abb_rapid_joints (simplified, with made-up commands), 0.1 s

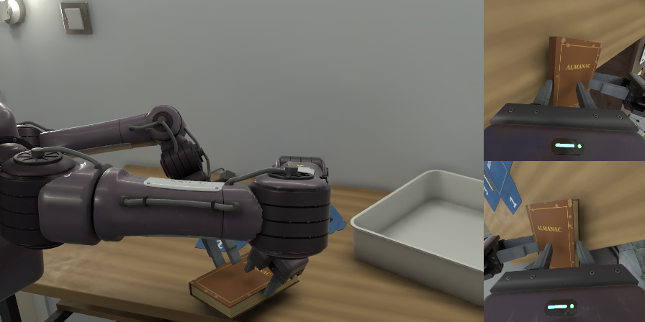R joints 82 60 -99 97 -50 16 -42, 504 -188 71, 9 53 -85, -14 -83 -53, 47. L joints 62 10 -63 65 -76 -8 -56, 517 -97 74, -9 -53 -84, -12 -84 53, 48. Torso joints 756. Base. Camera -370 -967 802, 68 62 -39, 64 -76 -9
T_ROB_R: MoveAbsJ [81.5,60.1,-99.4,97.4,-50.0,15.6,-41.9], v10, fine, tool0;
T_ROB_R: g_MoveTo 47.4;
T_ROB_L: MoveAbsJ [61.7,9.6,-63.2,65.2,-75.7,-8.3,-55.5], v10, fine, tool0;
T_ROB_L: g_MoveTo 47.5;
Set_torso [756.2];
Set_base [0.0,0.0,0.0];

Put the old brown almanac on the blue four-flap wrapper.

T_ROB_R: MoveAbsJ [80.7,59.5,-98.9,97.2,-48.0,16.9,-41.9], v100, fine, tool0;
T_ROB_R: g_MoveTo 42.1;
T_ROB_L: MoveAbsJ [60.9,9.1,-62.7,65.1,-74.2,-7.1,-56.3], v100, fine, tool0;
T_ROB_L: g_MoveTo 42.3;
Set_base [3.9,-0.6,0.4];
